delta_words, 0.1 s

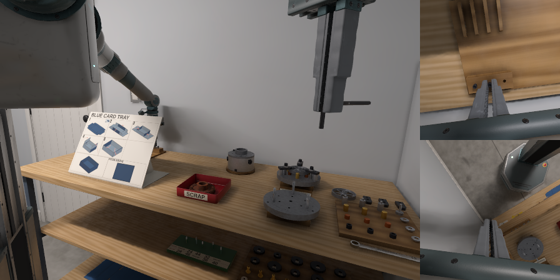R 155 19 319, 0 100 0, -42 0 91, 4. L -333 339 1402, 0 100 0, -91 0 42, 9. Base. Camera 390, 0 21 98, 100 -1 0

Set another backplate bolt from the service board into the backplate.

R right 0 close 4 L up 16 close 9 B500500500
